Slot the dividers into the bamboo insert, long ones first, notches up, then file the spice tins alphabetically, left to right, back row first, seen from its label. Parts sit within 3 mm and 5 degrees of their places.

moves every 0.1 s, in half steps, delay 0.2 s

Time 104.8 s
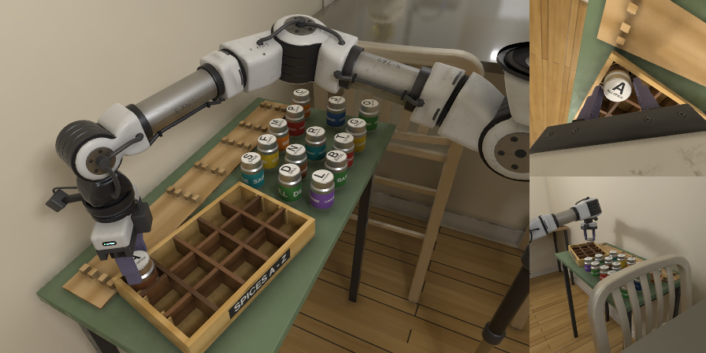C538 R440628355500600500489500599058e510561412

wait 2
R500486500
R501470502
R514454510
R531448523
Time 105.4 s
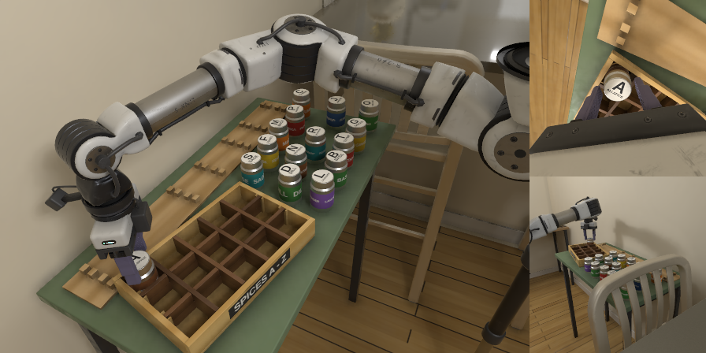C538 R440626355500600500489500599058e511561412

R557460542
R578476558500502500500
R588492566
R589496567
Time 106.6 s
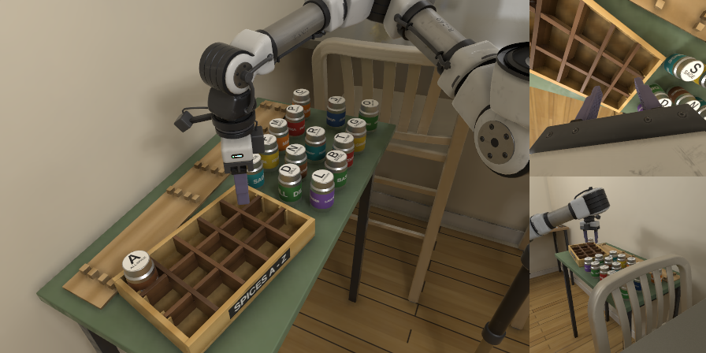C538 R486617390499600501491499600058e553549446

R590500566502502499500
R591500568
R590500569
R589502567
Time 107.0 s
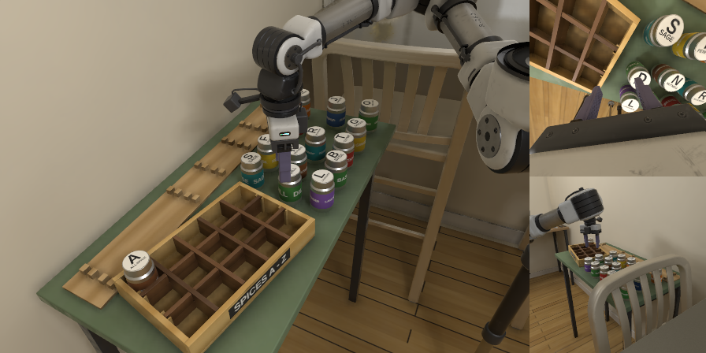C538 R505617403499600501492499600058e577550453

R583504562
R577506556501502497500
R562512547
R545516535
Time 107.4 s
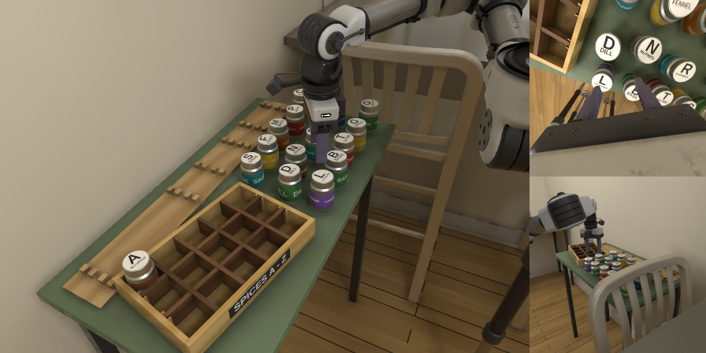C538 R522617417500600501493499600058e603552453

R526518519
R512516509
R504510502
hold
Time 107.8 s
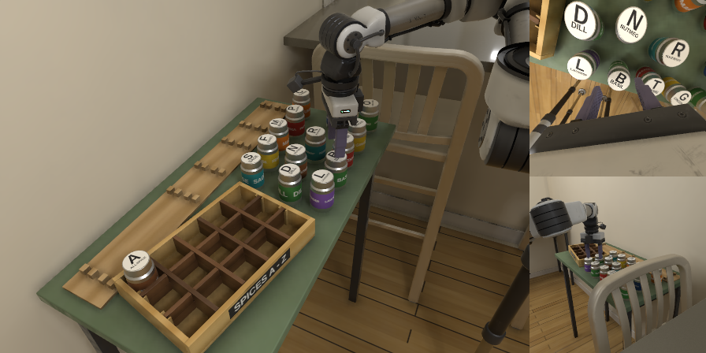C538 R531621423500600501493499600058e617555450

hold
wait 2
R500512500
R501526502
R502536499
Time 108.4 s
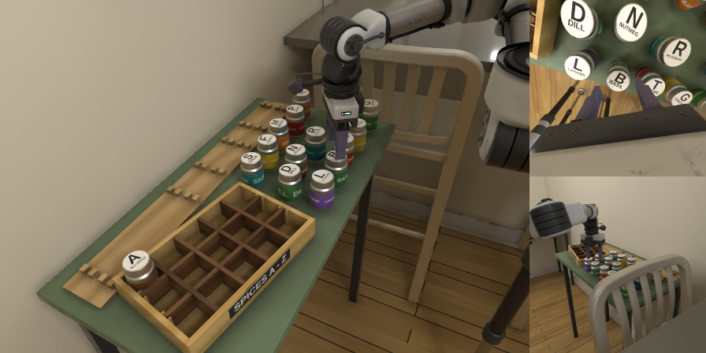C538 R531621423501600501493499600058e617556450

R502538499500500500476
R500530500
R500520500e500514504
Re499512503
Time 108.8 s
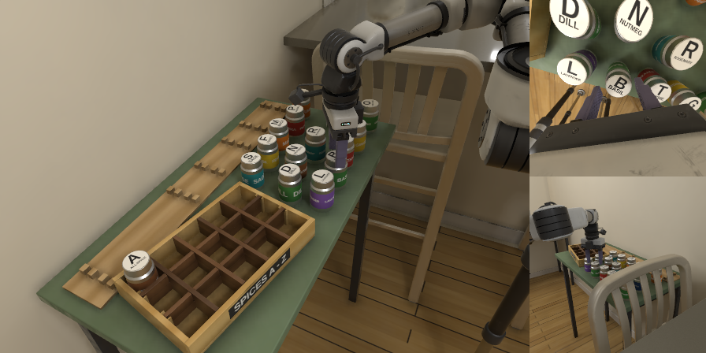C538 R531628423501600501493499600058e617559451

hold
hold
hold
hold
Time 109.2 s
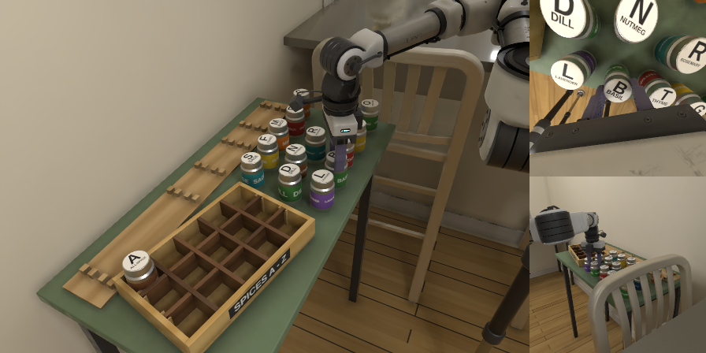C538 R531631423500600501493499600043e616561452

R500486500
R500470500
R500442500
R499418498
R490404492
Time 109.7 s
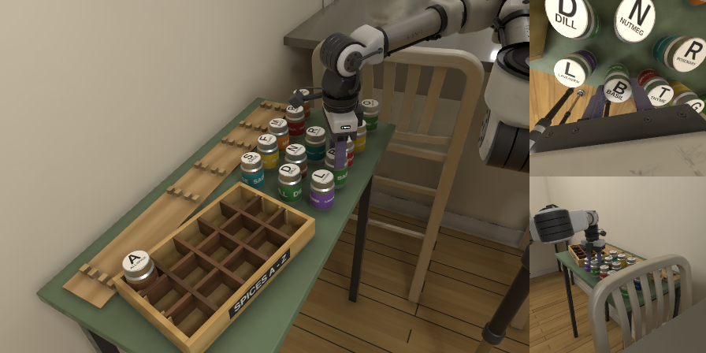C538 R531628423500600501493499600043e617559451

R475406482
R450428465
R427452451500498500500e404466512
R412476441e378500524
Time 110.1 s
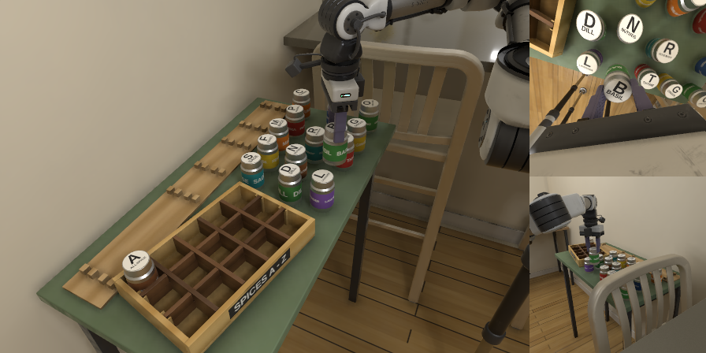C538 R529609422500600501493499600043e615551449

R410490438e373508519
R410500438498500501500
R408500439
R407500437e377516491
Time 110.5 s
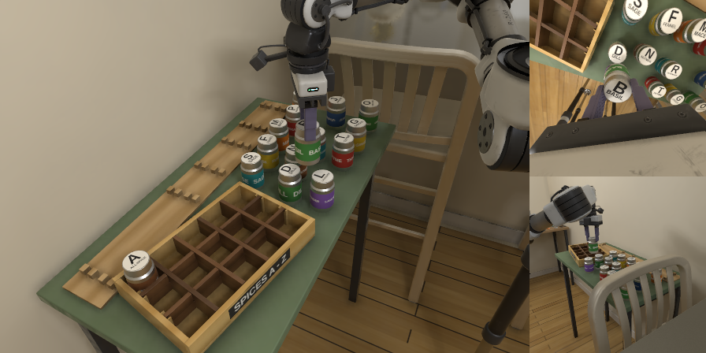C538 R512603410501600501492499600043e592548453

R407500437498498501500e378526486
R409502436498498501500e385514474
R410500438
R410498438
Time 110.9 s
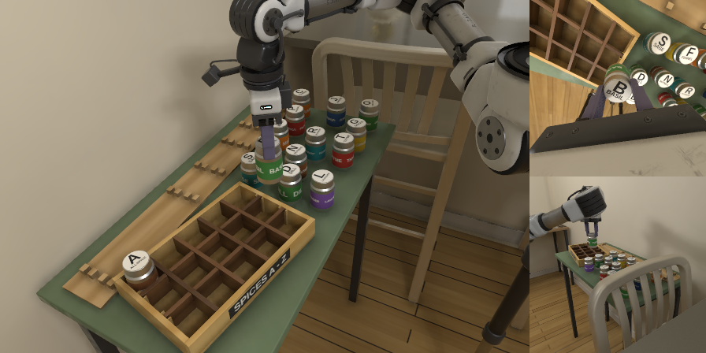C538 R493603397501600500492500600043e566549450

R408500439
R408500439
R411500440501498502500
R416502444
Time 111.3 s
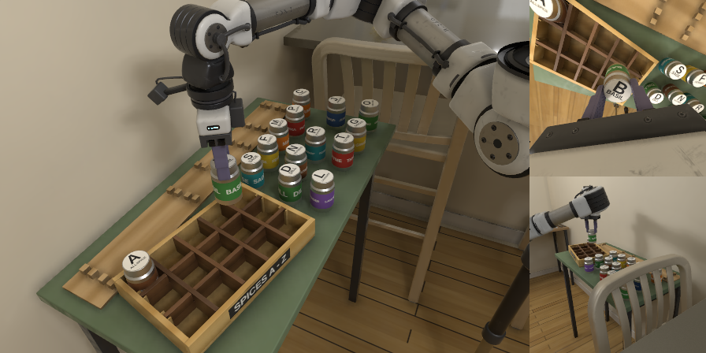C538 R474603384501600501492500600043e544548441

R424504449
R437510459498500501500
R453514470
R471514483
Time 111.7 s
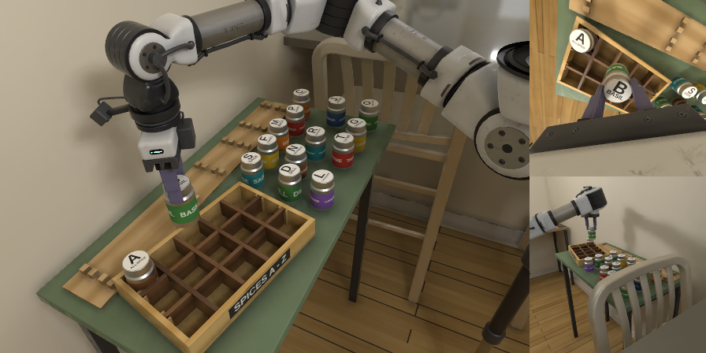C538 R457603372501600501491499600043e527549428

R486512492
R496508498
hold
R500500500
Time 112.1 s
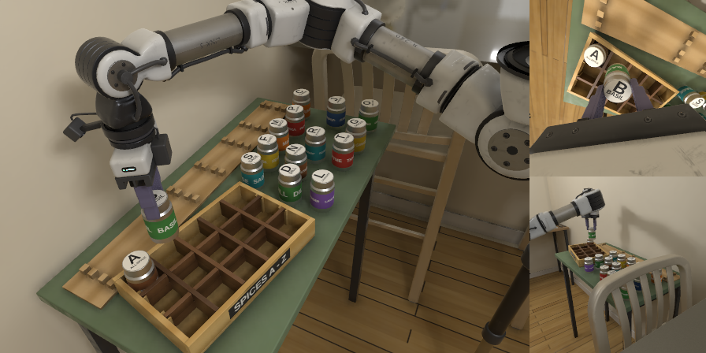C538 R450606367500600501491500600043e521551423

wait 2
R501512502
R501526502
R498542501
R498550501
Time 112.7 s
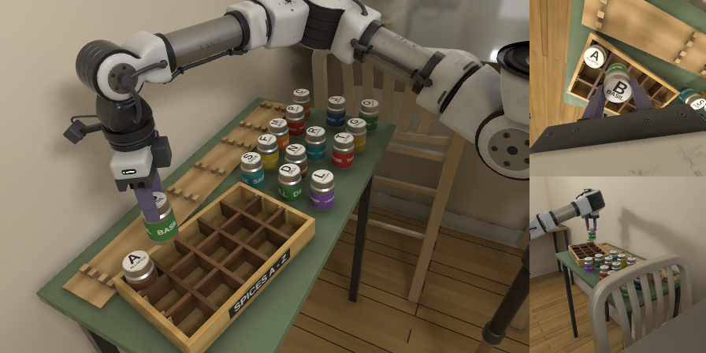C538 R450607367500600500491500600043e521552423

R500550500
R500542500501500502500
R500538500
R500536500
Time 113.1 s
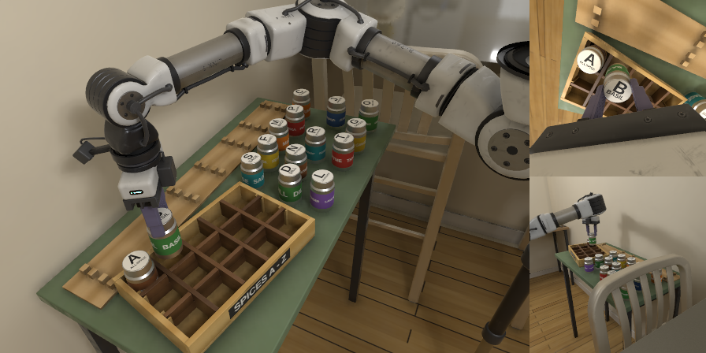C538 R450617367500600500491500600043e520556424

R498536501
R500534500
R500526500
R500516500500500500515
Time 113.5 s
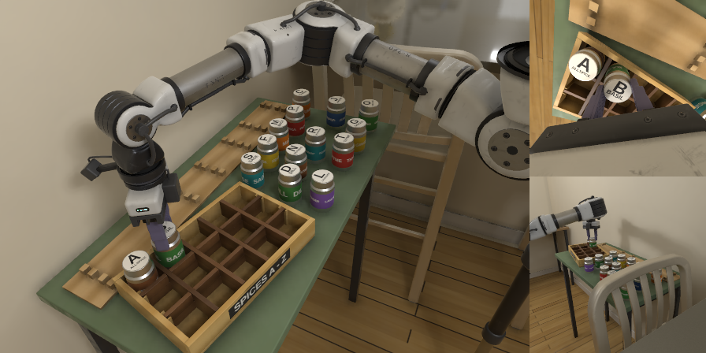C538 R449625368500600501491499600043e520560425

hold
hold
hold
R500502500
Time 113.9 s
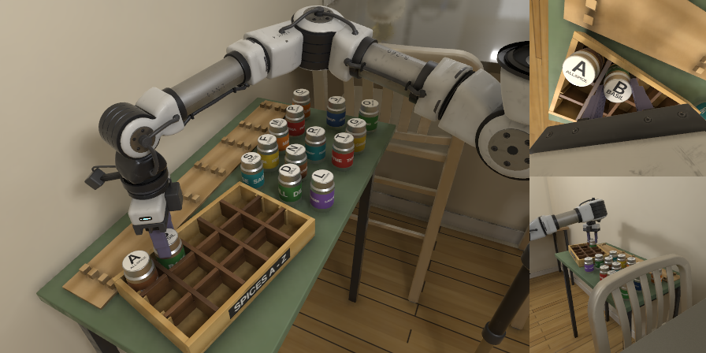C538 R449628367499600501491499600043e519562425

hold
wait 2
R500486500
R501470502
R507454515
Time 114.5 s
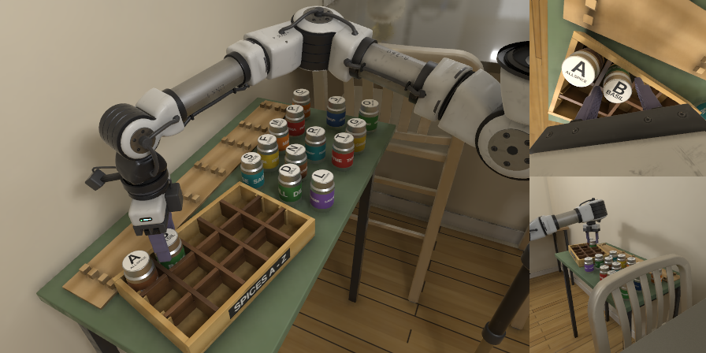C538 R449629367500600501491499600058e519562425

R516446530
R531456561
R543474584
R549490599500502500500
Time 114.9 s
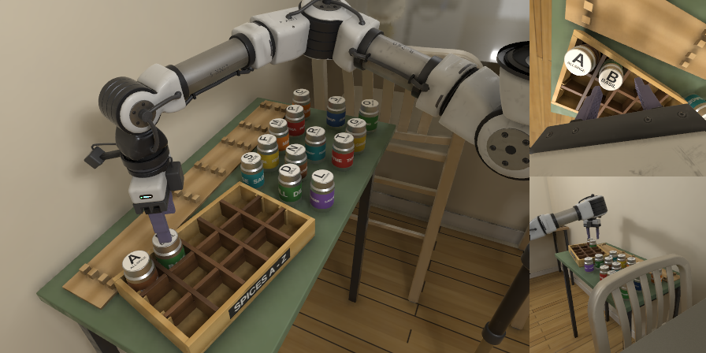C538 R452619372499600501491499600058e522558427

R550496601500504500500e575502560
R550500601
R552502599501504497500
R552500599
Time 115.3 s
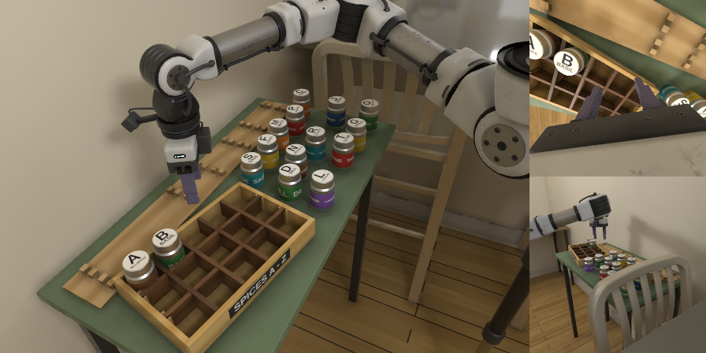C538 R462617392499600501492499600058e537556439

R550498601500504500500
R551500602500504500500
R551500602
R550500601502502499500
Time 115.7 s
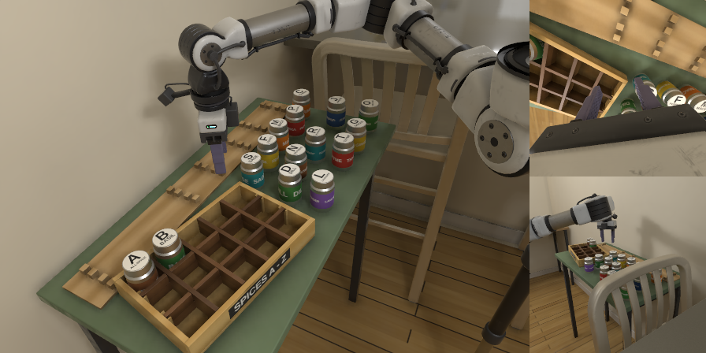C538 R472617413499600501495499600058e554556449

R552500599502504499500
R552500599
R550500601500504500500
R550500601
